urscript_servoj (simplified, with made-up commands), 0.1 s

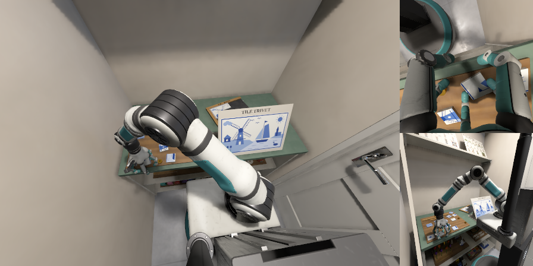R joints -56 40 98 9 51 32, 326 449 30, -19 -5 -98, 94 29 -20, 86, tips 0 -49 146, 44 -14 145, 34 41 146, -33 40 146, -44 -14 145. Torso joints 644. Base. Head -8 56. Camera 12 180 777, 55 -8 -83, -13 -99 0
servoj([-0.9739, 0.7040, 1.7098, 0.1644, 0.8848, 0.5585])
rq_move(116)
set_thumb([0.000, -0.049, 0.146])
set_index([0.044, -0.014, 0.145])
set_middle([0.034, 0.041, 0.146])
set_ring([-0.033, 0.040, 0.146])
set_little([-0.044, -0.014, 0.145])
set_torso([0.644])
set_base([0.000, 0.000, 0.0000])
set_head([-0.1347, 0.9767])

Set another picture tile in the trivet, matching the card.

servoj([-0.9730, 0.7076, 1.7040, 0.1673, 0.8950, 0.5563])
rq_move(132)
set_thumb([0.000, -0.052, 0.147])
set_index([0.049, -0.016, 0.146])
set_middle([0.030, 0.042, 0.147])
set_ring([-0.030, 0.042, 0.147])
set_little([-0.050, -0.016, 0.146])
set_base([0.000, 0.000, -0.0004])
set_head([-0.1363, 0.9767])
